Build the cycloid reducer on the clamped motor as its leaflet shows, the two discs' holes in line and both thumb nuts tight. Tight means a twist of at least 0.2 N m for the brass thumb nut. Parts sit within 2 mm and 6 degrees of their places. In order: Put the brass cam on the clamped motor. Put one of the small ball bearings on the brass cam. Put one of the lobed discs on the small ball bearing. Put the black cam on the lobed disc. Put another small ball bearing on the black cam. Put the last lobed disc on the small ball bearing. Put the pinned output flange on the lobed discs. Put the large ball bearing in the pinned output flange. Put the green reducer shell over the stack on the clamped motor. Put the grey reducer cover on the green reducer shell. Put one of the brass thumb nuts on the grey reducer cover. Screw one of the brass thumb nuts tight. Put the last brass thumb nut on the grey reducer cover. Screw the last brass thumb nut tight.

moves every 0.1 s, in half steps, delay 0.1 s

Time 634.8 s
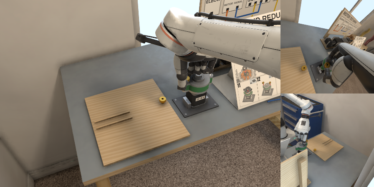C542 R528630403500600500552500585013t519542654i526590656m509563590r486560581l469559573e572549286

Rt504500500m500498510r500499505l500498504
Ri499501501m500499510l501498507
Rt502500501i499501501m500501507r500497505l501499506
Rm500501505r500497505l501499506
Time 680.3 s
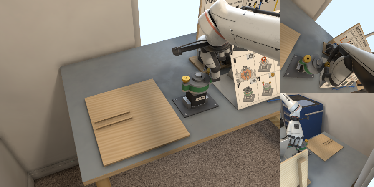C542 R551629412525597498506500600008t524546654i525587656m509564589r486561579l469560572e574548283

R500498500499582497500t501502499
R500498500499552497500t500501500i500499500
R500498500499506497500t500500499i500501500
R500498500499454497500t500499500i500502500
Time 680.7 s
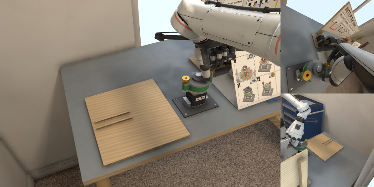C542 R551629411522597488549500587009t523545654i525587656m509564589r486561579l469560572e568549295

R500498500499420497500t501498500i500502500
R500498500501420498500t500498500i499503500
R500498500502438501500t500498500
R500498500501446503500i500501500
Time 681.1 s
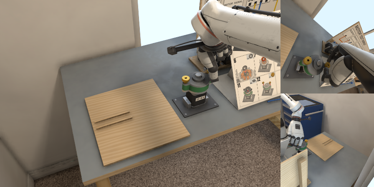C542 R551629412527596499500501600013t524542654i525590656m509564589r486561579l469560572e573548285

R503498499501448503500
R503498499501450503500m500499505r500499502l500499502
R502498501501454503500i500501500m500498510r500497509l501497508
R502498501501456503500m500497511r500499507l501498505
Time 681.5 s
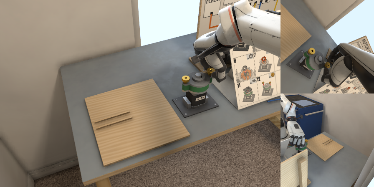C542 R550629413525596509462501592014t524541654i525591656m509563592r486560581l469559573e575549279

R502498501501458503500m500500508r500499504l501498507
R502498501499456502500m500500506r500500503l501498506
R500500500499454502500
R500500500499452502500r500500503
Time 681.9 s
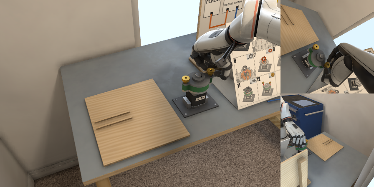C542 R550629414521596517434501575014t524541654i525592656m509562604r486558589l470555583e574549279

R500500500499450502500m500500501r500500503l500500501
R500500500499448502500
R500500500497450501500r500499503
R500498500497462501500t500505500i500496500
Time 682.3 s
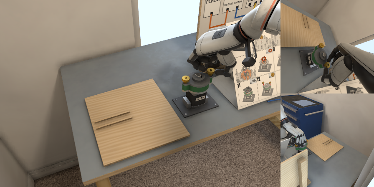C542 R549629414512596524410500544014t524541654i525592656m509561605r486558592l470555584e574548285

R500500500497482503500
R500500500497508501500t501500500i499500500
R500500500499534502500t501504498i501496498m500500499r500500498l501501499
R499498497499548502500t501512494i502489494m500500496r500500496l501501497
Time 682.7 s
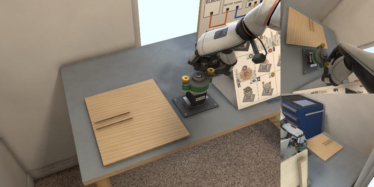C542 R550629415511597524408500539011t524543655i525590656m509561605r486557594l470555584e574549290

R500498496500552500500t503521491i504481491m500500495r500500496l501501496
R499496497503552499500t503518492i503485492m500500495r500500496l501501496
R497494497503548499500t503519492i502484493m500500495r499500496l501501496
R497496497502546501500t503517493i502485494m500500496r499500496
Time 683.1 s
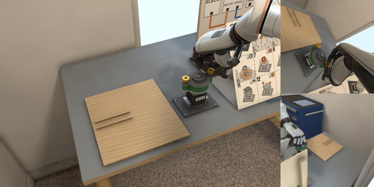C542 R551629414518597517429501571005t524547653i526586654m509561599r486557588l470557580e574548282

R497496497502546501500t503516494i502487495m500500496r500501496l500500497
R496496498503544499500t503513494i502489495m500500496r500501496l500500497
R496496498503544499500t502510496i501492497m500500496r500501496l500501497
R496496498503546499500t502507497i501495498m500501496r500501496l500501497
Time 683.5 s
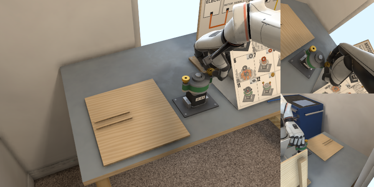C542 R551629413523597510457500590006t523547654i525586655m509562593r486558583l470557575e574549279

R496496498501548498500t502505498i500496499
R498498499501550498500t502504499i500497499m500502498r499502498l500501498
R498498499501550498500t502503499i500498499m500502498
R498498499501556498500t502502499i500499499m500501500r499502500l500501500
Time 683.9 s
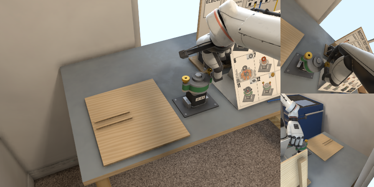C542 R551629412525597500498500600008t524546655i525587656m509564589r486559580l469559572e574548282

R498498499499574497500t502502499i500499499m500500502r500501502l501500502
R498498499499586497500t501501499r500500502l501499502
R497498501499564497500t500501500i500499500m500499500r500499500l500499500
R499498502499522497500t499500500i500500501m500500498r500500498l500500498
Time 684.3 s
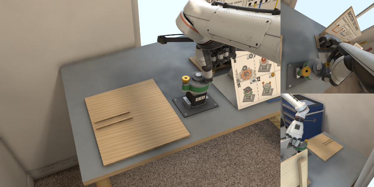C542 R551629411522597489545500589009t524545654i525587656m509564591r486560582l469559574e570549292

R500498500499468497500t500499500i500501500r500500498
R500498500499426497500t501499500i500502500
R500498500501418498500t501498500i500503500
R500498500502430501500t500497500
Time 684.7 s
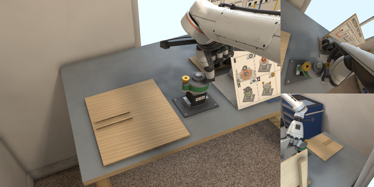C542 R551629412527596496509501600012t524543655i525590656m509564589r486559580l469559572e573548286

R501498498501444503500
R503498499501448503500
R502498501501450503500i500501500m500499506r500499505l500500504
R502498501501452503500m500498510l501498504
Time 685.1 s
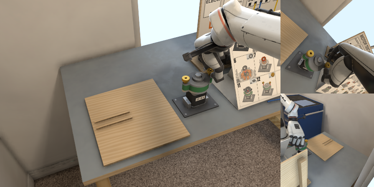C542 R551629413526596506473501596015t524541655i525591657m509564589r486559580l469559572e575548280

R502498501501454503500m500498511r500498510l501497508
R501498498501458503500t500501500m500500508l501499505
R500500500501456503500m500500506r500499506l500500504
R502500501499456502500r500500503l501500502
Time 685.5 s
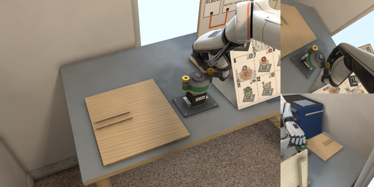C542 R550629413522596515442501582014t524541655i525592657m509562602r486557590l469556580e574549279

R502500501499454502500m500500502r500500503l500500502
R500500500499452502500m500500501l500500502
R500500500499450502500l500500502
R500500500497448501500
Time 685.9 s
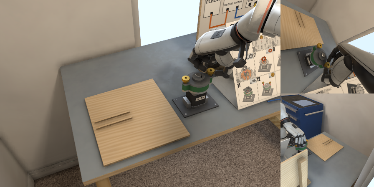C542 R550629414516596522417501556014t524541655i525592657m509561605r486557593l469556583e574548283

R500498500497456501500t500504500i500495500l501499501
R500500500497476501500t501504498i500496498r500500499
R500500500498500504500t501500500i500499500r499500500
R500500500499526502500t500502499i500497499
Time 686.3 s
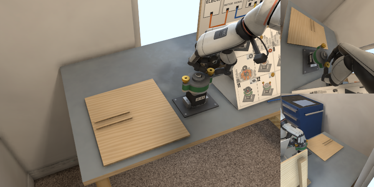C542 R549629415509596525406500533009t524544654i525588656m509561605r486557593l470555584e574549290

R501498498500544500500t501511496i502489496m500500497r500501497l500500498
R499498497500552500500t502519492i504481491m500500495r500500496l501501496
R500496496500552500500i503484492r500500496
R500496496502548501500t502515494i502487494m500500495r500500496l501501496
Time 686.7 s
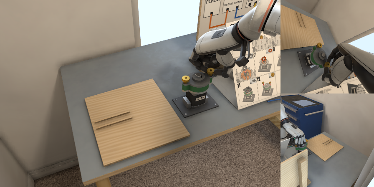C542 R550629414516597519421501562006t524546654i527585655m509561601r486557590l470556581e574548284

R499496497503546499500t502512496i501489496m500500496r500501496l501501497
R497496497503546499500t502510497i501491497m500500496r500501496l501501497
R497496497503544499500t502507497i501493497m500500496r500501496l500501497
R499496497503544499500t502505498i501495498m500500496r500501496l500501497
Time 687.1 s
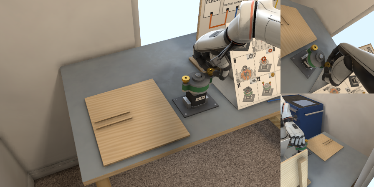C542 R551629413522597512451501587006t524546655i525586656m509562595r486558585l470558577e574549279

R498498499503544499500t502503498i501497498m500500496r500501496l500501497
R496498498500548500500t501502499i500498499m500501497l500501497
R497498497500550500500t501502499m500502499r499502499l500500499
R499498497501550498500t501501499i500499499m500501502r499501502l501499502
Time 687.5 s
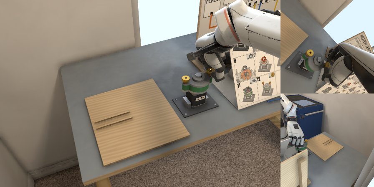C542 R551629413524597504480501598008t524545654i525586656m509562591r486559581l469559573e575549280

R498496499502554496500i500499500m500500505r500500504l501498504
R500498500499570497500i500498499m500499505r500499504l501499504
R501498498499588497500t501503499i500496499
R500498500501572498500t500501500i500498499m500500499r500500499l500500499
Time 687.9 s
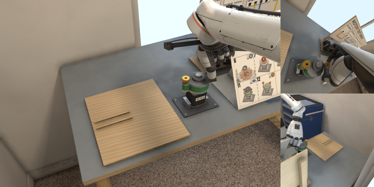C542 R551629412523597493527501596009t524544654i525587657m509562596r486559585l470557577e572549287

R500498500499536497500t499500500i500501500m500500497
Rt500499500
Rt501498500i500502500m500500499
Rt501498500i500503500
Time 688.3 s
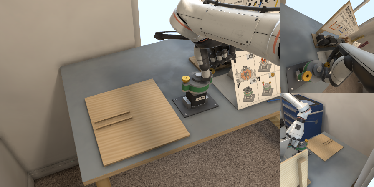C542 R551629412522597487550500587011t523543655i525588657m509562594r486559584l469557576e568549295

Rt500497500
Rt500498500i500503500
Rt500499500m500500506r500499503l500500502
Rt500501500m500500508r500501505l500500504
R500498500500476500500m500500508r500500505l500500504
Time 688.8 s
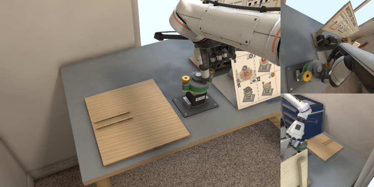C542 R551629412522597487550501587015t524540654i525592657m509562595r486558585l469557577e568550296

R500500500500436500500m500500506r500501504l500500504
R501498498502416501500r500500503
R502496496504428502500r500500503l501500502
R501496498504442502500r500499502l501500502
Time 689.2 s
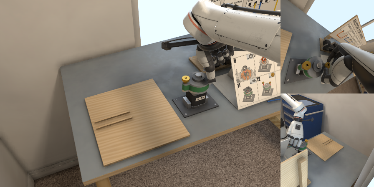C542 R551630412526596495513502599014t524541655i525592657m509562604r486559591l469557582e572549287

R501498498501446503500l501499501
R501496498501450503500r500499501l501499501
R502496501501452503500r500499501
R502498501501454503500l500499501
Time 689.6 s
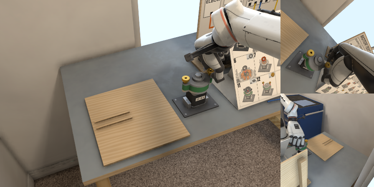C542 R551629413525596508467501594014t524541655i525592657m509562605r486558593l470556584e575549279

R502498501501456503500
R502498501501458503500
R502498501499458502500
R502500501499454502500
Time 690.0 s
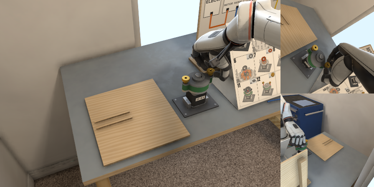C542 R550629413522596515441501580014t524541655i525592657m509562605r486557594l469555584e574549279

R500500500499452502500
R500498500499450502500
R500498500499448502500
R499498502499454502500t501502500i500497500
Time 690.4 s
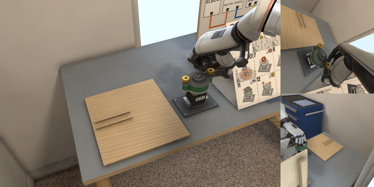C542 R550629414515596522416501554014t524541655i525592657m509562605r486557594l469555584e574548284

R499500502499470502500t500505500i500495500
R500500500497492501500
R501498498497518501500t500501499i500498499
R501498498499540502500t501506497i501493496m500500497r500500497l501501498
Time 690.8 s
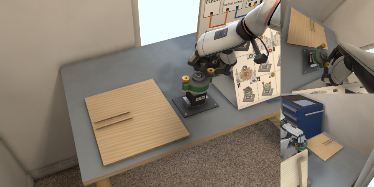C542 R549629414509596525406500534009t524544655i525588657m509562605r486557594l469555584e574549290

R501498498500550500500t502514494i503486493m500499495r500500496l501501496
R501498498501552498500t502517493i503484492r500500496
R499496497503550499500t502514494i503487493m500500495r500500496l501501496
R499496497504548502500t502514494i502486494m500500495r500500496l501501497
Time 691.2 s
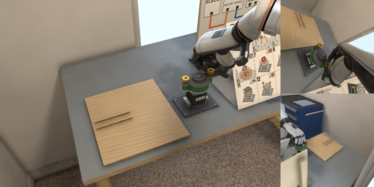C542 R550629414516597519422501563006t524546653i526586655m509561600r486557590l470556581e574548283

R499496497502544501500t502513495i502488495r500500496l501501497
R499496497503544499500t502511496i501490496m500500496r500501496l500501497
R499496497503544499500t501509497i501491497m500500496r500501496l500501497
R498496499503546499500t501506498i501494498m500500496r499501496l500501497
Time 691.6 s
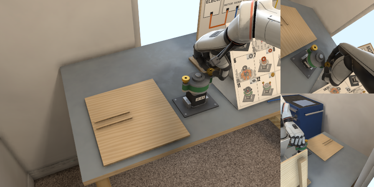C542 R551629413522597512449501586006t524547654i525586656m509561595r486557585l470557577e574549279

R498498499501548498500t501504498i501496498m500501497r499501496l500501497
R498498499501548498500t501503499i501497499m500502498
R498498499501550498500t501502499i500498499r500502499
R500496500501552498500t501501499m500501501r500502501l500500501
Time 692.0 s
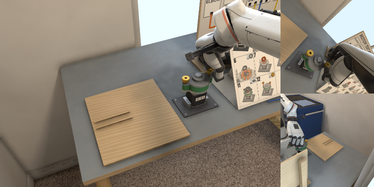C542 R551629413525597504482500598008t524546654i525587656m509563590r486558581l469559573e575549280

R500498500501566498500i500498499m500500503r500501503l501499502
R501498498501582498500m500499504r500500503l501499503
R501498498499578497500t500501500i500499500m500500502r500499501l500499501
R500498500499546497500i500499500m500500498r500500498l500501499
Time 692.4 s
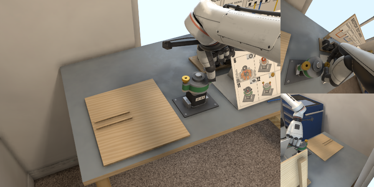C542 R551629412523597492531500595009t524545654i525587656m509563593r486560583l469558575e571549289

R500498500499500497500t500499500i500501500m500501497l500501498
R500498500499450497500i500502500
R500498500499418497500t501498500i500503500
R501498498500422500500t500497500i499503500
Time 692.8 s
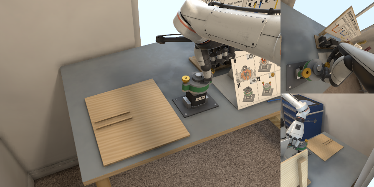C542 R551629412525596493526500596011t524543654i525588657m509564591r486560581l469559574e572549287

R501498498501438503500t500497500
R500498500501448503500i500502500m500499503r500499502l500499502
R500498500501450503500t501500500m500499507r500500505
R503498499501450503500t500501500m500498510r500499505l501496505
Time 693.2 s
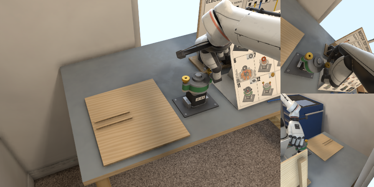C542 R551629413527596503484501599015t524540654i524591657m509563592r486559582l469559574e574548281

R503498499501454503500m499500508l502497505
R502498501501454503500m499500507r500500503l501498505
R502498501501456503500r500500503
R502498501501456503500r500500503l500500503
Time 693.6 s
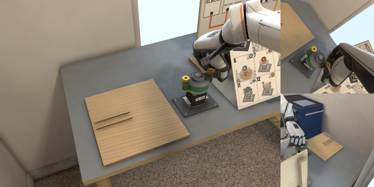C542 R550629413523596512450501587015t524541654i525592657m509562603r486558587l470555580e574549279

R500500500499456502500m500500501r499500503
R500500500499454502500r499500503l501500502
R500500500499450502500l501501502
R500500500499448502500r500499502
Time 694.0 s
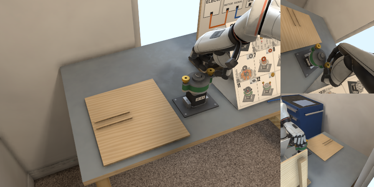C542 R550629414518596520424501565014t524541654i525592657m509562605r486558591l470555583e574548281

R499500502497450501500t500501500i500498499
R500500500497464501500t500505500i500495500
R500500500
R500498500499512502500t500499500i500499500
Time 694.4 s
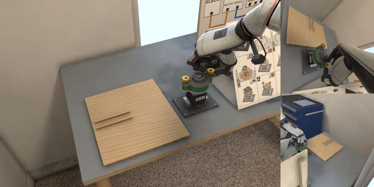C542 R549629414509596525406500533011t524544655i525590657m509562605r486558593l470556585e574549290

R501498498499536502500t501504498i501495497m500500498r500500498l500500498
R501498498500548500500t501512494i502488493m500500496r500500496l500500496
R501498498500552500500t502520491i503482490m500500495r500500496l501500496
R499498497502550501500t502517493i503485493m500500495r500500496l501501496
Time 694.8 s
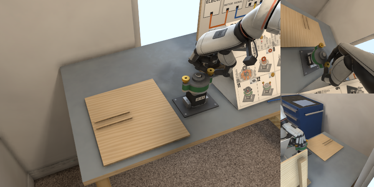C542 R550629414514597521415500553007t524546653i525586655m509562603r486557591l470556583e574548285

R499496497502548501500i503485494m500500496r500501496l501501496
R499496497503546499500t502516494i502486494m500500496r500501496
R499496497503544499500t503514495i502487495m500500496r500501496l500501497
R499496497503544499500t502511496i501490496m500500496r500501496l500501497
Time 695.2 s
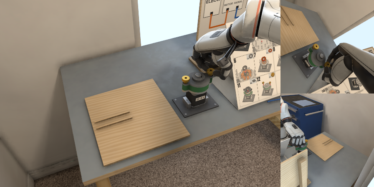C542 R551629414520597515440501580006t524546654i526585655m509562597r486558586l470557578e574549279

R498496499501544498500t501508497i501493497m500500496r500501496l500501497
R498498499500546500500t501506498i501495498m500501496r500501496l500501497
R498498499500548500500t501504498i500497498r500501497
R498498499501550498500t501503499i500498499m500502498r499502498l500501498
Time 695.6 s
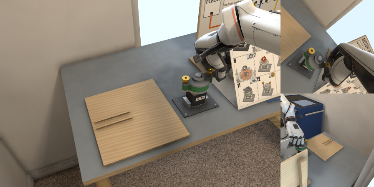C542 R551629413524597507470501596007t524546654i525586656m509562591r486559581l469558574e575549279

R498498499502550496500t501502499i500498499l500501500
R498498499501558498500m500501501r499501501l501500501
R500498500501578498500t502503499i501497499m500500501l501500501
R500498500499586497500t501503499r500501500
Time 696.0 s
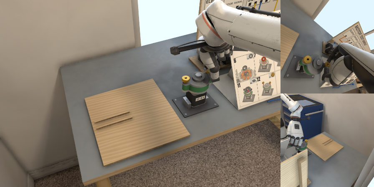C542 R551629412525597497510500599009t524545654i525587656m509564590r485561580l469559573e573548285

R500498500499560497500t500501500i500499500m500500499r500500499l500500499
R500498500499516497500t499500500i499501500
R500498500499464497500t500499500i499502500
R500498500499424497500t501498500i500503500
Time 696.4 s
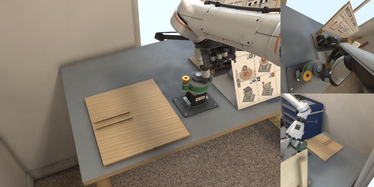C542 R551629411522597488549500587010t523544655i525587656m509564590r486560580l468559572e568549295

R500498500501418498500t501498500i500503500
R501498498502432501500t500498500
R501498498501444503500t500498500
R502498501501448503500m500500501l500500501
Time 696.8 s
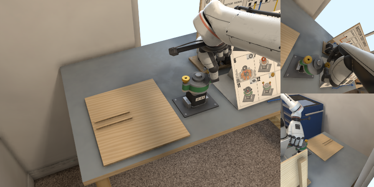C542 R551629412527596500497501600014t524542655i525591656m509564589r486560580l468559572e574548283

R502498501501450503500i500501500m500499507r500498506l500499502
R502498501501454503500m500497510r500498505l501497507
R501498498501456503500t500501500m500498511r500498510l501498505
R501500498499456502500t500501500m500500508l502498507
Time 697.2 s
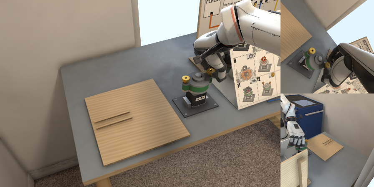C542 R550629413525596510460501592015t524541655i525592656m509562596r486558584l468557575e575549279

R502500501499456502500m500501505r500499506l501499506
R502500501499456502500r500500503
R500500500499454502500m500500502r500500502
R500500500499452502500l501500501
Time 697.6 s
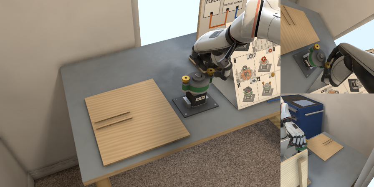C542 R550629414520596517431501573014t524541655i525592656m509562604r486557592l469555583e574548280

R500500500499450502500r500500501
R500498500499450502500
R500500500497458501500t500505500i500495500
R500500500497476503500
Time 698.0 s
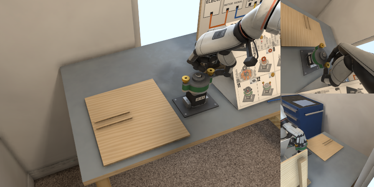C542 R549629414512596525409500542014t524541655i525592656m509562605r486557594l470555584e574549287

R500500500497502503500t501501499i500499499
R500500500499530502500t501506497i501495497m500500497r500500498l500501498
R499498497500546500500t501514493i502488493m500499495r500500496l501500496
R499498497500552500500t502521491i503482491r500500496l501501496
